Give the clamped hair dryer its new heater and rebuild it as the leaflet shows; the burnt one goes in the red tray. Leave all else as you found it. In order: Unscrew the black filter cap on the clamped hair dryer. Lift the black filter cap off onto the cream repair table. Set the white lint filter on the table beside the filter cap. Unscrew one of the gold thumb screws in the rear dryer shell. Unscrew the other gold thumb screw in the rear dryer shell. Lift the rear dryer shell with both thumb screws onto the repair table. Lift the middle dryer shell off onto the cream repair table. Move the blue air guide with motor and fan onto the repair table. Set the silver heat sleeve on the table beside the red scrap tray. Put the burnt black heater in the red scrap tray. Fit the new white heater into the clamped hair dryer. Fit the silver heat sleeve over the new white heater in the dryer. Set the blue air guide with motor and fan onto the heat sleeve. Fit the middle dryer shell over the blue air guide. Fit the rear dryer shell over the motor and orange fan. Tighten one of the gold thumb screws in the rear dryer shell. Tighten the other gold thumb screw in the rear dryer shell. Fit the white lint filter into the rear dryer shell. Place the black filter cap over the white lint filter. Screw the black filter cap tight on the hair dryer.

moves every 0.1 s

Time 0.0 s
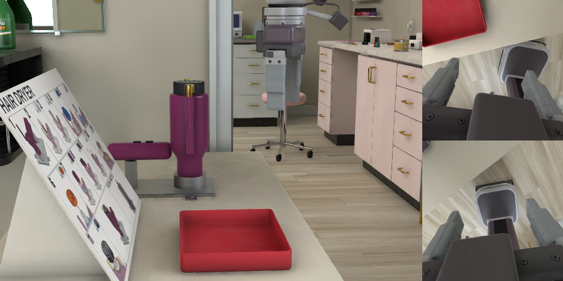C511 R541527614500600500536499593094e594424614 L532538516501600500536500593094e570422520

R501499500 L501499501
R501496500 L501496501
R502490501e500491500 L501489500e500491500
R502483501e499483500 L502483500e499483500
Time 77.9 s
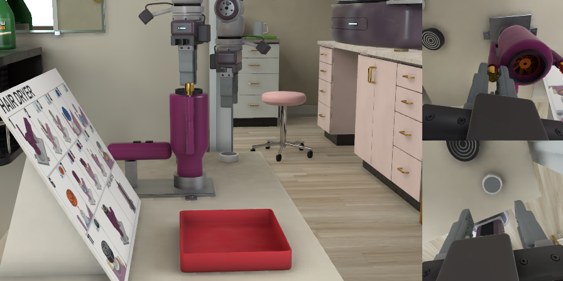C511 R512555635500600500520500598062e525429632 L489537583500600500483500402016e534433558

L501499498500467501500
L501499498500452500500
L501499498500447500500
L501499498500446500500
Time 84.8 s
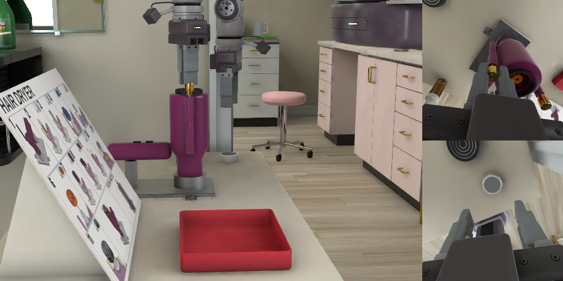C511 R512555635500600500520500598062e525429632 L488536583500600500544499410016e534432558

L502499499500477500500
L502499499500456500500
L502499499501447500500
L502499499501446500500
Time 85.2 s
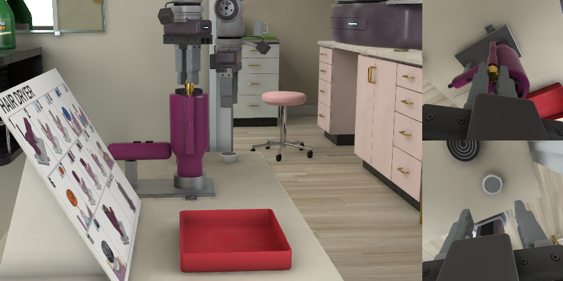C511 R512555635500600500520500598062e525429632 L488536583500600500585500448016e534432558

L502499499500446500500
L501499499500446500500
L501499499500445500500
L501499499501445500500
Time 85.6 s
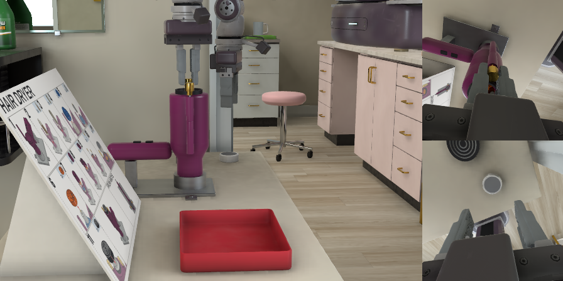C511 R512555635500600500520500598062e525429632 L489536583500600500596500528016e534432558

L501499499501445500500
L501499499500446500500
L501499499500446500500
L501499499501445500500
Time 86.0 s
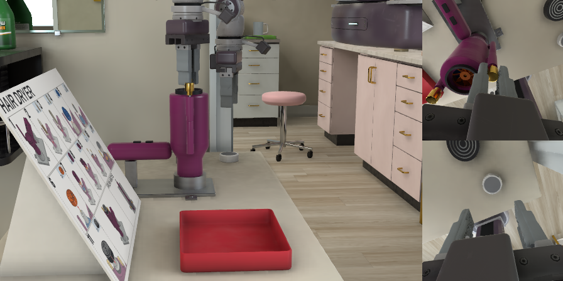C511 R512555635500600500520500598062e525429632 L489536583500600500543500590016e534432558

L501499499501446500500
L501499499501445500500
L501499499501445500500
L501499498501446500500
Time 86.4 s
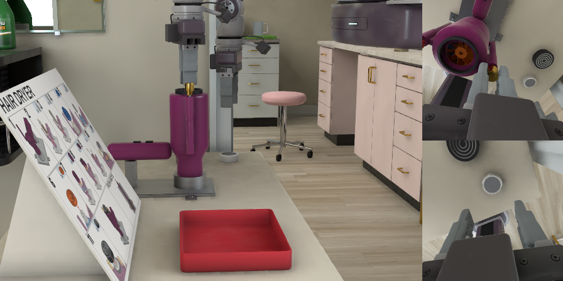C511 R512555635500600500520500598062e525429632 L489536583500600500462500592016e534432558

L501499498501446500500
L501499498501445500500
L501499498500445500500
L501499498500446500500
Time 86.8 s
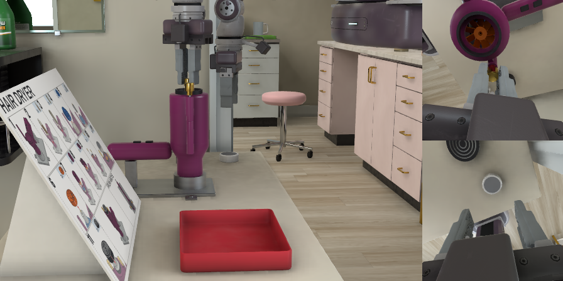C511 R512555635500600500520500598062e525429632 L489536583500600500406500534016e534432558

L501499498500446500500
L501499498500445500500
L501499498500445500500
L501499498500449500500
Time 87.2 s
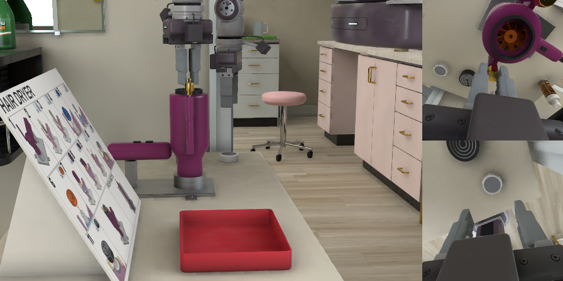C511 R512555635500600500520500598062e525429632 L488536583500600500412500452016e534432558

L501499498500469500500
L502499498500489500500
hold
hold
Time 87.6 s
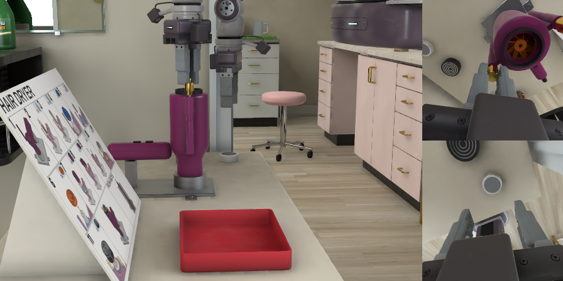C511 R511555635500600500520500598062e525429632 L488536583500600500429500430016e534432558

L502499498500501500510
hold
hold
hold
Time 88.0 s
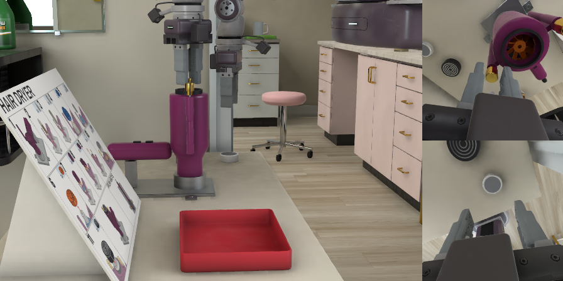C511 R512555635500600500520500598062e525429632 L489536583500600500428500430026e534432558

L500499500500504500500
L500499500500523500500
L501499499500544500500
L501499499500553501500
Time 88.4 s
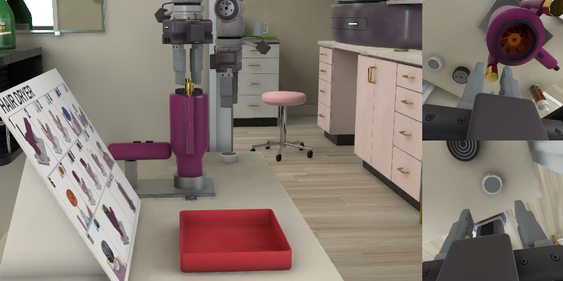C511 R512555635500600500520500598062e525429632 L488536583500600499414500450026e534432558

L501499499500554501500
L502499499500555500500
L501500499500555500500
L501500499500554500500
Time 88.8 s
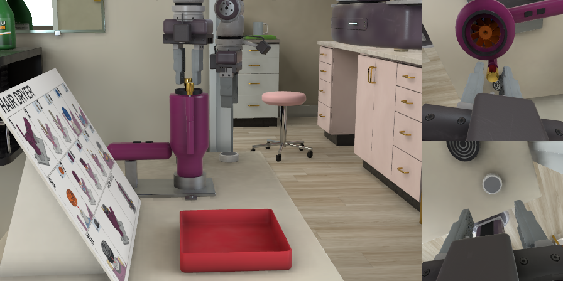C511 R512555635500600500520500598062e525429632 L489536583499600500405499531026e534432558

L501499499500554500500
L501499499500555500500
L501499499500555500500
L501499499500554500500
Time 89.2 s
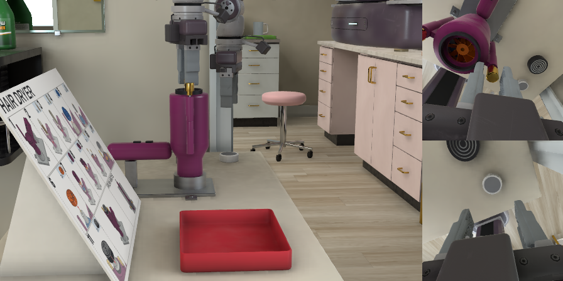C511 R512555635500600500520500598062e525429632 L489536583500600501468499595026e534432558

L501499499499554500500
L502499499499555500500
L502499499500555500500
L501499499500555500500
